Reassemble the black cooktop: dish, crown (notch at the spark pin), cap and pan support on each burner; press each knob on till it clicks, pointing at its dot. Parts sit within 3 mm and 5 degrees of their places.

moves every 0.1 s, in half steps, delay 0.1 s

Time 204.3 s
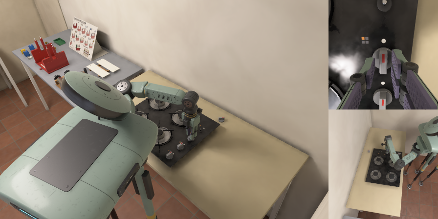C542 R514762495500600500570500428025e429705525

R533476528500514500500
R550492544500522500500
R565498559500530500500
R575500569501534502500
R577500570500536500500
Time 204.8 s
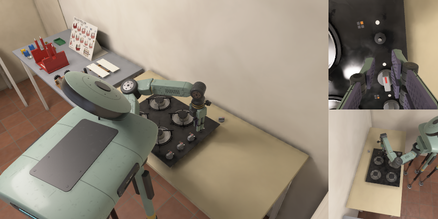C542 R528759508499600499551500414025e441707527

R580502571502538499500
R581500573502538499500
R581500573502538499500
R579502574502538499500
R578508572502536499500
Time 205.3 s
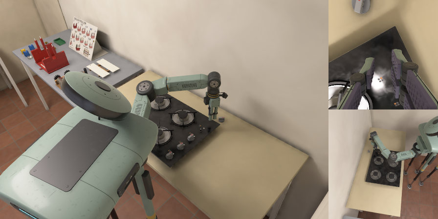C542 R550759527499600499518499402025e462712525

R574520567504534498500
R564534557503528496500
R543548538503520496500
R526546523504512498500
R512530510
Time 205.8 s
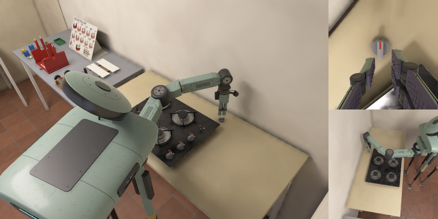C542 R564768540500600500496500400025e477718521

R504514503
R498506501
hold
R500500500
hold
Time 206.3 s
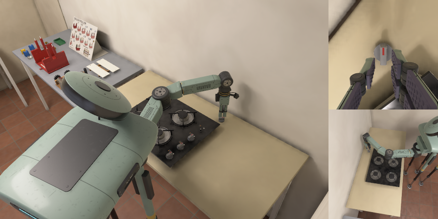C542 R565770540500600501496501400025e477719522

hold
R500504500
R500510500
R500522500498498501500
R500532500
R500538500
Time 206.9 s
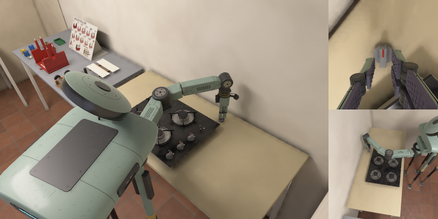C542 R565775540500600500497500400025e477721522

R500536500
R500526500
R500516500
hold
hold
